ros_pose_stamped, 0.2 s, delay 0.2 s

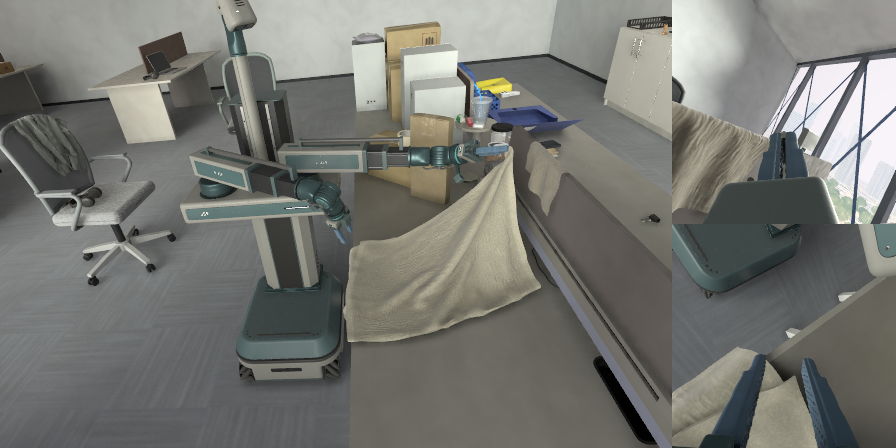R 265 332 62, -42 15 -90, -75 51 43, 37. L 297 829 351, 67 67 32, 44 -70 56, 3. Camera 1442 432 848, -84 -10 -53, -5 99 -10
right_pose: {position: {x: 0.2652, y: 0.3319, z: 0.0615}, orientation: {x: 0.465, y: -0.856, z: -0.168, w: 0.151}}
right_gripper: {position: 0.0370}
left_pose: {position: {x: 0.2966, y: 0.8288, z: 0.3507}, orientation: {x: -0.443, y: -0.380, z: -0.809, w: 0.066}}
left_gripper: {position: 0.0026}

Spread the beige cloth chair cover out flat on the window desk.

right_pose: {position: {x: 0.2587, y: 0.3516, z: 0.0555}, orientation: {x: 0.655, y: -0.730, z: -0.179, w: 0.080}}
left_pose: {position: {x: 0.2957, y: 0.8335, z: 0.3520}, orientation: {x: -0.440, y: -0.382, z: -0.810, w: 0.064}}
left_gripper: {position: 0.0000}
